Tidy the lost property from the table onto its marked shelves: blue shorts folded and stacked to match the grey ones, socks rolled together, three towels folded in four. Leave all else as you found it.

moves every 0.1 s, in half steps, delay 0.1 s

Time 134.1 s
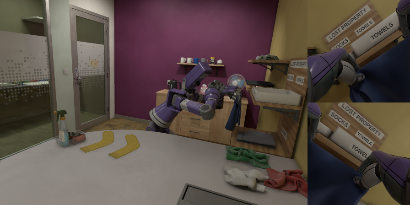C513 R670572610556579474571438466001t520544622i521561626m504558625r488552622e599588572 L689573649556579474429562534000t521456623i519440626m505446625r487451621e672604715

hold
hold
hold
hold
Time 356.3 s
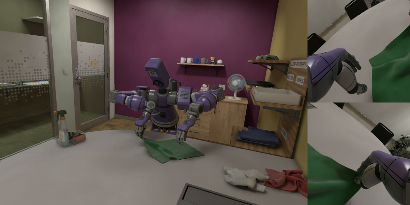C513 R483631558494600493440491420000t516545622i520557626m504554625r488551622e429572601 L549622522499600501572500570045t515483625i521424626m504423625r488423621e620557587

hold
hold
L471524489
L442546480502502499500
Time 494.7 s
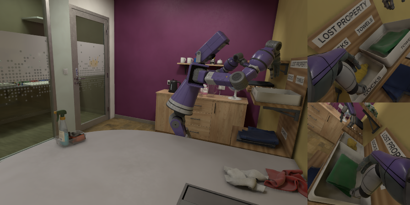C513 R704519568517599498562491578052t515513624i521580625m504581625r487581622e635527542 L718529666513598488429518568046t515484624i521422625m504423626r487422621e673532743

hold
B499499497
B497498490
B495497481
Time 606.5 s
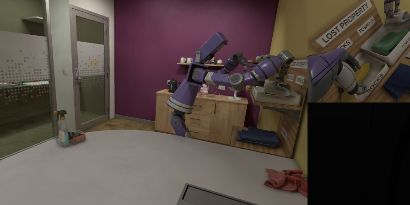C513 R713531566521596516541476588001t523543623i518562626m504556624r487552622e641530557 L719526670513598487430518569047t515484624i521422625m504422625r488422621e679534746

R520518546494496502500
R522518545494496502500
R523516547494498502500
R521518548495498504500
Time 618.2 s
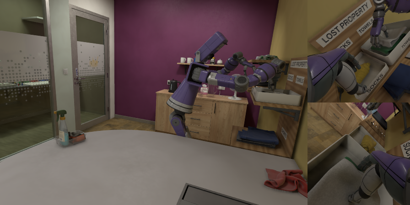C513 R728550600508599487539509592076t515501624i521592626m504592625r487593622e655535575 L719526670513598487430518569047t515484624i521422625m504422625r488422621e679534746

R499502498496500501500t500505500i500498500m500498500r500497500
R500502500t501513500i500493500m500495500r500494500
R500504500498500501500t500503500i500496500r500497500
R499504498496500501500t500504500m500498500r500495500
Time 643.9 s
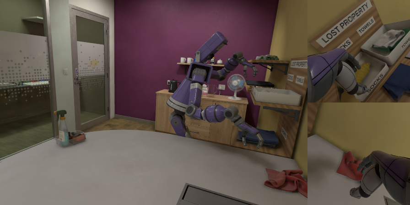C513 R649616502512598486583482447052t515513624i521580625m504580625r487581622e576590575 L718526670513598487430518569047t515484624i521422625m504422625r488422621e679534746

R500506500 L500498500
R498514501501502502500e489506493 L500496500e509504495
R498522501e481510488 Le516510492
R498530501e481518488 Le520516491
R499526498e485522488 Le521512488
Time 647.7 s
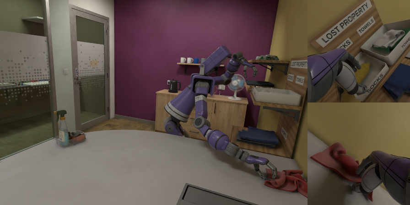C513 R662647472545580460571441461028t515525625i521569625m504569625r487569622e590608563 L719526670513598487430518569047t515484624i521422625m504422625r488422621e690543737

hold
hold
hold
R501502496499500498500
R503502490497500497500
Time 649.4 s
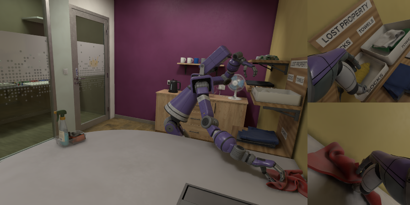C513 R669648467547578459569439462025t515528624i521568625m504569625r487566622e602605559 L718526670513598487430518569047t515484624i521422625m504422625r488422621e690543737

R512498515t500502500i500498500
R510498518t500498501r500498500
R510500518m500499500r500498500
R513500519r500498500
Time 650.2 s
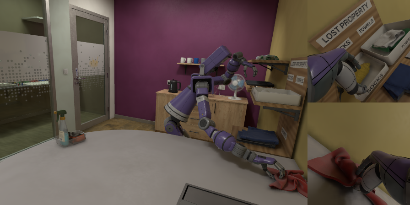C513 R674648474547578459569439462021t515530624i521565625m504566625r487561622e599609564 L718526670513598487430518569047t515484624i521422625m504422625r488422621e690543737

R511498519t500499500
R510500518
R506500511
hold
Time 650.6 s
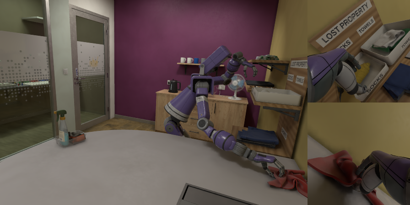C513 R677648478547578458569438462022t515529624i521565625m504566625r487561622e597611565 L718526670513598487430518569047t515484624i521422625m504422625r488422621e690543737

hold
hold
R502498499i500501500e494496496
R502494499t500499500i500502500m500501500r500502500
R501492497t500494501i500506501m500506501r500510500
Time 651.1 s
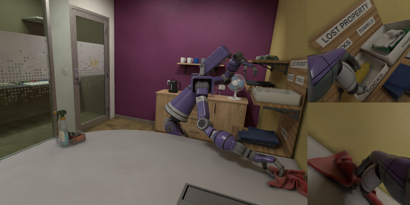C513 R677647478547578458569438462022t515529624i521565625m504566625r487561622e596611565 L719526670513598487430518569047t515484624i521422625m504422625r488422621e690543737

R503492497t500496500i500504500m500503500r500508500
R506492498t500491500i500508500m500507500r500511500
R504492499t500498500i500502500m500501500r500503500
R501494497t500494500i500506500m500506500r500507500
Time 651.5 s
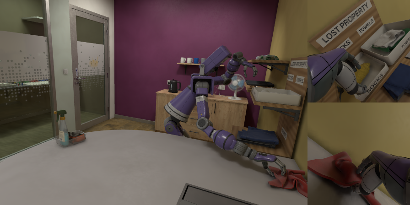C513 R677646478547578459569439462032t515523624i521571625m504571625r487570622e596610564 L718526670513598487430518569047t515484624i521422625m504422625r488422621e690543737

R501494497t500498500i500502500m500502500r500503500
R504492499t500492500i500507500m500508500r500508500
R504492499t500498500i500502500m500502500r500502500
R503494497t500493500i500506500m500506500r500506500
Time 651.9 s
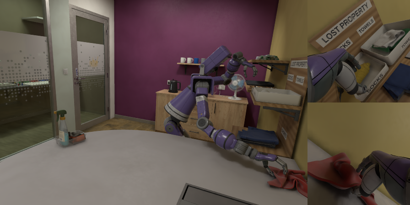C513 R678644477547578458569438462043t515518624i521576625m504576625r487577622e595609564 L718526670513598487430518569047t515484624i521422625m504422625r488422621e690543737

R503494497t500498500i500502500m500501500r500501500
R502494499t500493500i500507500m500507500r500507500
R503494503t500494500i500506500m500506500r500506500
R512498517
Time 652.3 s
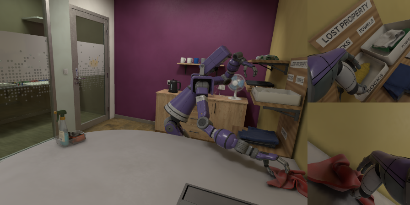C513 R678643477547578458569438462053t515513624i521581625m504581625r487582622e595608563 L719526670513598487430518569047t515484624i521422625m504422625r488422621e690543737

R523500534
R529502545
R529502547
R528504543
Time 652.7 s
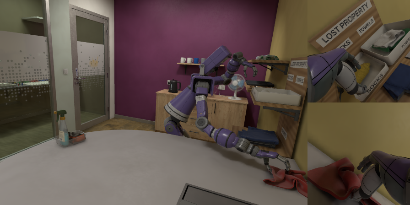C513 R683643483547578458569439462063t514508624i521586625m504586625r487587622e593609564 L718526670513598487430518569047t515484624i521422625m504422625r488422621e690543737

R526504537
R525504534
R521504531
R513502519
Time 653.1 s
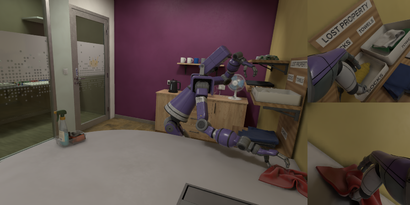C513 R688644491547578458569438462063t514508624i521586625m504586625r487587622e596615571 L719526670513598487430518569047t515484624i521422625m504422625r488422621e690543737

hold
hold
R500500500
hold
Rt501502500i500499500r500497500
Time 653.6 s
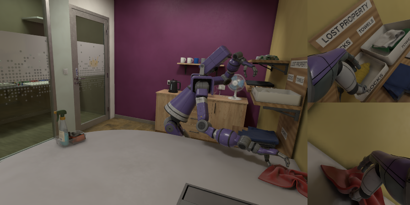C513 R690644494547578458569438462063t514508624i521586625m504586625r487587622e598617573 L718526670513598487430518569047t515484624i521422625m504422625r488422621e690543737

R498500501t501507500i500497500m500498500r500494500
R497500503t501504500m500497500r500497500
R497500503t500506500i500497500m500498500r500496500
R496500501t499500500i500499500r500499500
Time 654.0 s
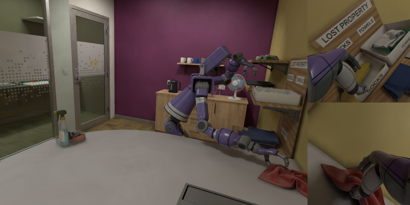C513 R690644494547578458569438462056t515512624i521583625m504584625r487582622e597617574 L718526670513598487430518569047t515484624i521422625m504422625r488422621e690543737

R494500502t500503500i500495500m500495500r500497500
R494498502t500504500i500495500r500495500
R495500504i500495500m500495500
R495500504t500504500i500495500m500495500r500495500
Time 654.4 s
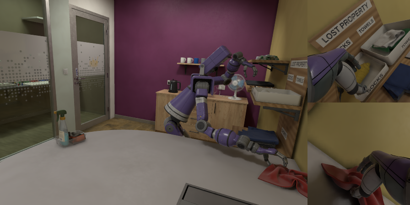C513 R689644495547578458569438462048t515516624i521579625m504580625r487578622e596617574 L718526670513598487430518569047t515484624i521422625m504422625r488422621e690543737

R495500504t500504500i500495500m500495500r500496500
R496500501i500495500m500495500r500494500
R496500501t500504500i500495500m500495500
R496500501t500504500i500495500m500495500r500495500
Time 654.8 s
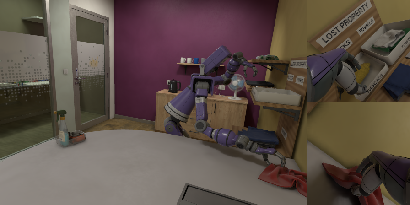C513 R688644495547578458569438462038t515520624i521573625m504574625r487572622e595617575 L718526670513598487430518569047t515484624i521422625m504422625r488422621e690543737

R497502503t500504500i500495500m500495500
R495502504t500504500i500495500m500495500r500495500
R494502502t500504500i500496500m500495500
R496502501t500504500i500495500m500495500r500495500
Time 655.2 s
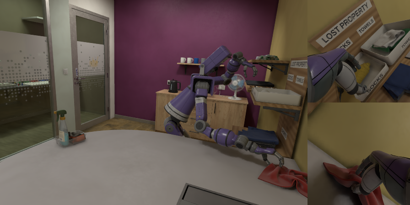C513 R687644496547578458569438462027t515524624i521566625m504567625r487567622e595618575 L719526670513598487430518569047t515484624i521422625m504422625r488422621e690543737

R496502501t500504500m500496500
R496502501t500505500i500495500m500495500r500495500
R496500501t500505500m500496500
R496500501t500505500i500495500m500495500r500495500
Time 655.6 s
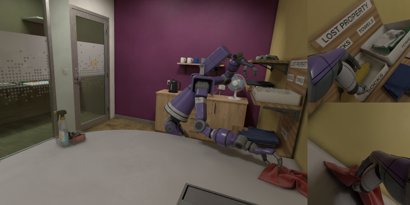C513 R686644496547578459569438462017t515529624i521561626m504562625r487561622e594618576 L718526670513598487430518569047t515484624i521422625m504422625r488422621e690543737

R495502504t500505500m500496500
R495502504t500505500i500494500m500495500r500494500
R494502502t500505500i500494500m500495500r500494500
R496502501t500505500i500494500m500494500r500494500
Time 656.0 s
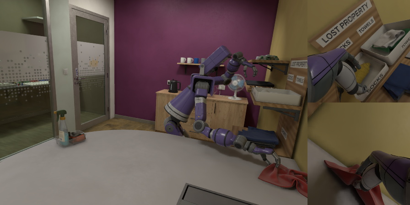C513 R685645497547578458569438462006t515535625i521556626m504556626r487556622e593618576 L718526670513598487430518569047t515484624i521422625m504422625r488422621e690543737

Rt500506500i500493499m500494500r500494499
Rt500507499i500493498m500494499r500494499
Rm500494499
Rt501520494i499489496m500494497r500498500
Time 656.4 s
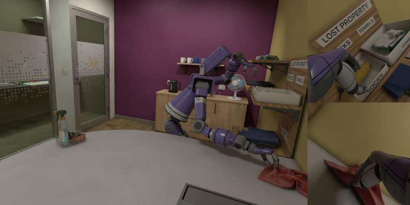C513 R685645497547578458569438462001t515535626i522551626m504552627r487548621e592618576 L718526670513598487430518569047t515484624i521422625m504422625r488422621e690543737

Rt503534485i497481492m501490494
Rt505544475i496474487m502486491
Rt505544475i496474486
Rm502486492
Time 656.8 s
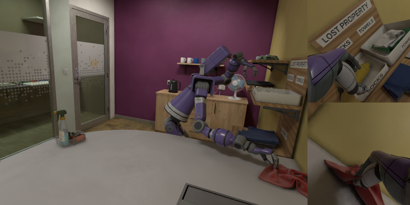C513 R685645497547578459569438462000t516538625i522550626m502550626r487547621e592618576 L718526670513598487430518569047t515484624i521422625m504422625r488422621e690543737

hold
hold
Rt505542476
R499496503
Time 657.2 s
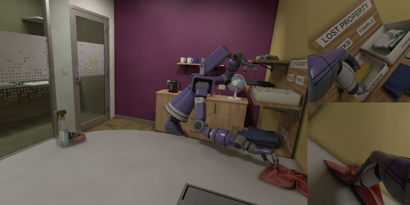C513 R685645497547578458569438462000t516539625i521551626m504550626r487547621e592618576 L718526670513598487430518569047t515484624i521422625m504422625r488422621e690543737

R496476506
R491458512
R490448514500498500500
R491444516
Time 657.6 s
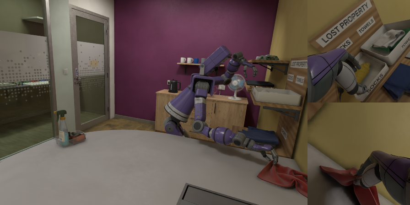C513 R683639499547578459569438462000t516539625i521551626m504550626r487547621e592619578 L719526670513598487430518569047t515484624i521422625m504422625r488422621e690543737

R493432517501496502500
R497420520504494505500e503498497
R497412522505492507500e507492485
R500410523506492506500
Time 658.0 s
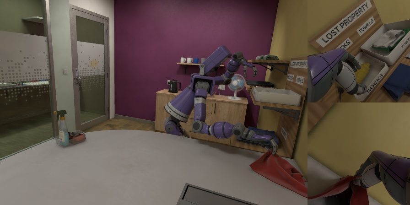C513 R682624503546580461572441464000t516539625i521551626m504550626r487547621e591620579 L718526670513598487430518569047t515484624i521422625m504422625r488422621e690543737

R499412522506492504500
R500414523504492505500
R500412523504492505500
R500414523506494506500
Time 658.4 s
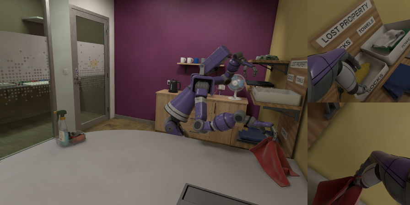C513 R682605508545583467576445466000t516539625i521551626m504550626r487547621e592616573 L718526670513598487430518569047t515484624i521422625m504422625r488422621e690543737

R501416527506492506500
R502424529504490505500e516468460
R504424530504488505500
R504426530504490505500
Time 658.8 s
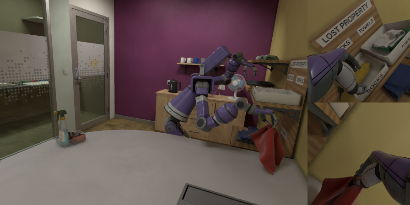C513 R682587514544585472580449469000t516539625i521551626m504550626r487547621e595609564 L718526670513598487430518569047t515484624i521422625m504422625r488422621e690543737

R504426530504490505500
R504426530504490505500
R505424532504488505500
R503426533503488503500
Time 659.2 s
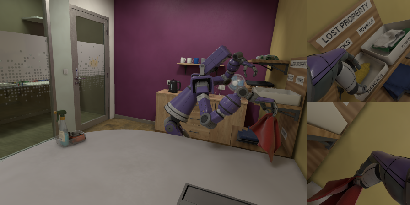C513 R683571521542588478584453474000t516539625i521551626m504550626r487547621e598599554 L718526670513598487430518569047t515484624i521422625m504422625r488422621e690543737

R505424532503490503500
R504430528504490505500
R501460515
R499488504
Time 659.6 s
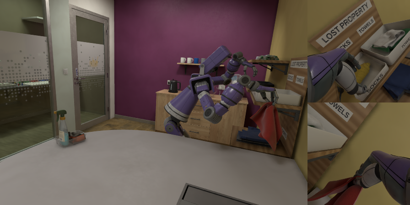C513 R684557528541590483587456479000t516539625i521551626m504550625r487547621e601586546 L719526670513598487430518569047t515484624i521422625m504422625r488422621e690543737

hold
hold
hold
hold
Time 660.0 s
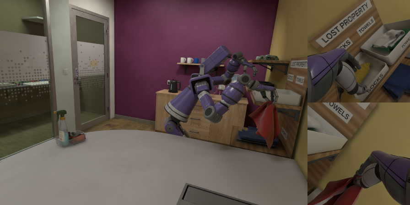C513 R684556528541590483587456479000t516539625i521551626m504550625r487547621e601585545 L718526670513598487430518569047t515484624i521422625m504422625r488422621e690543737

B499500498
B495499489
B488497475
B480495459
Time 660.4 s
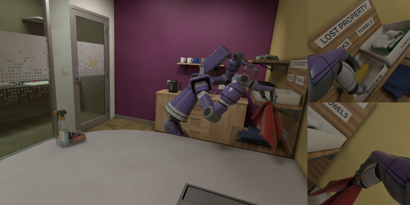C513 R680557526540590482587456477000t516539625i521551626m504550625r487547621e599585545 L718526668512598487431518570047t515484624i521422625m504422625r488422621e690543736

B473494446
B468493436
B467492431
B466492429
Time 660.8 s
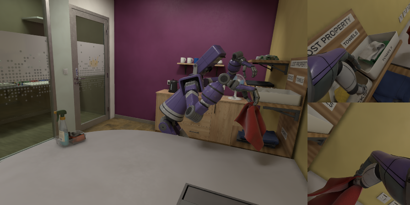C513 R642556513537590476582456463000t516539625i521551626m504550626r487547621e570585545 L703526646510598485444518581047t515484624i521422625m504422625r488422621e689543720

B467493431
B469494436
B473495445
B479495457
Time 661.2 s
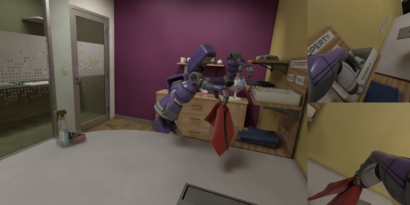C513 R597556506532590469573456448000t516539625i521551626m504550626r487547621e531585552 L683526624507598483461518590047t515484624i521422625m504422625r488422621e683543699

R504500499 B486496471
B495498487
B499499492
B498498484
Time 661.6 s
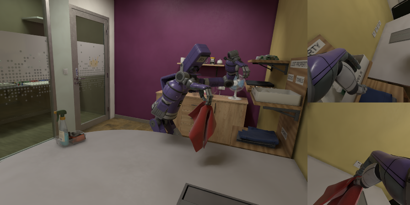C513 R579556505530590467569456442000t516539625i521551626m504550626r487547621e514585558 L674526617506598483468518593047t515484624i521422625m504422625r488422621e679543690

B495495468
B492492455
B490489444
B489488435
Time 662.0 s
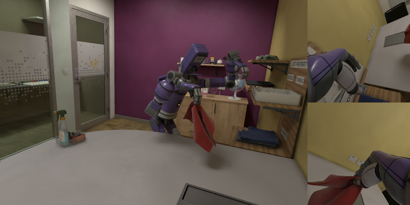C513 R559556504526590464563456436000t516539625i521551626m504550626r487547621e502585562 L665526605504598482478518596047t515484624i521422625m504422625r488422621e678543679

B488487427
B488487424
B488487425
B488488427
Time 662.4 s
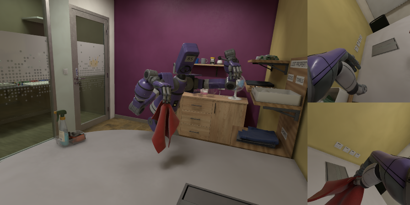C513 R515556506517590459547456424000t515539625i521551626m504551626r487547621e473585575 L641526583500598482499518598047t515484624i521422625m504422625r488422621e669543654

B488489433
B489489438
B492491448
B494493461
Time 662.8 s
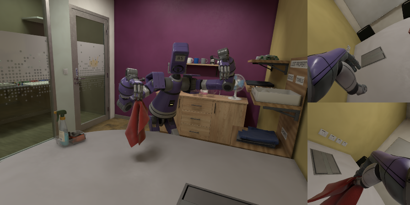C513 R477556517509590456531456416000t515539625i521551626m504551626r487547621e448585593 L615526568497598482518518597047t515484624i521422625m504422625r488422621e656543631

B496495473
B498498487
hold
hold
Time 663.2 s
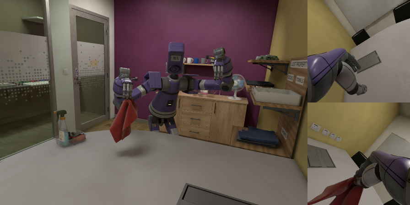C513 R465556523506590456526456414000t515539625i521551626m504551626r487547621e439585603 L605526564496598482525518595047t515484624i521422625m504422625r488422621e650543622

hold
hold
hold
hold
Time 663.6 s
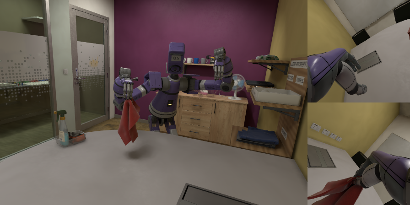C513 R465556522506590456526456414000t515539625i521551626m504551626r487547621e439585603 L606526564495598482525518595047t515484624i521422625m504422625r488422621e650543622

hold
hold
hold
hold
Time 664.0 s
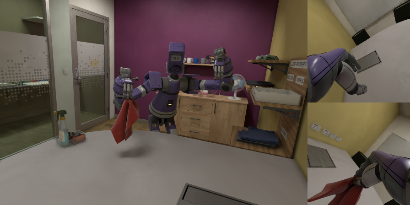C513 R465556522506590456526456414000t515539625i521551626m504551626r487547621e439585603 L606526564495598482525518595047t515484624i521422625m504422625r488422621e650543622

hold
hold
hold
hold
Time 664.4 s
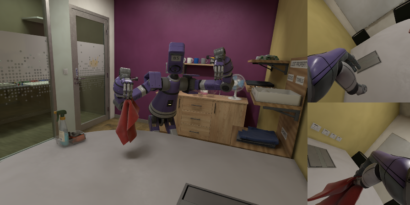C513 R465556522506590456526456414000t515539625i521551626m504551626r487547621e439585603 L606526564495598482525518595047t515484624i521422625m504422625r488422621e650543622

hold
hold
hold
hold
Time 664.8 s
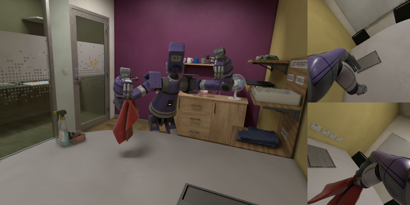C513 R465556522506590456526456414000t515539625i521551626m504551626r487547621e439585603 L606526564495598482525518595047t515484624i521422625m504422625r488422621e650543622

hold
hold
hold
hold
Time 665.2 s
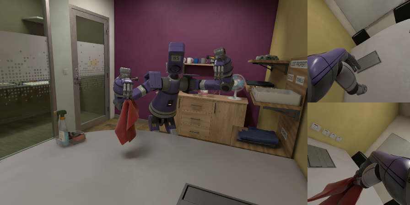C513 R465556522506590456526456414000t515539625i521551626m504551626r487547621e439585603 L606526564495598482525518595047t515484624i521422625m504422625r488422621e650543622

hold
hold
hold
hold
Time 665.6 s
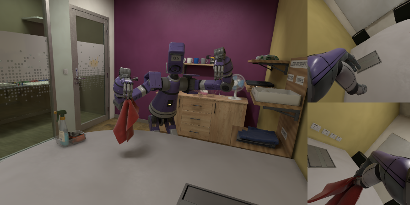C513 R465556522506590456526456414000t515539625i521551626m504551626r487547621e439585603 L606526564495598482525518595047t515484624i521422625m504422625r488422621e650543622

hold
hold
hold
hold
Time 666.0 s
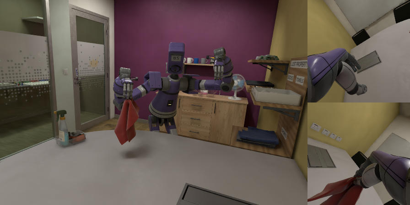C513 R465556522506590456526456414000t515539625i521551626m504551626r487547621e439585603 L606526564495598482525518595047t515484624i521422625m504422625r488422621e650543622

hold
hold
hold
hold
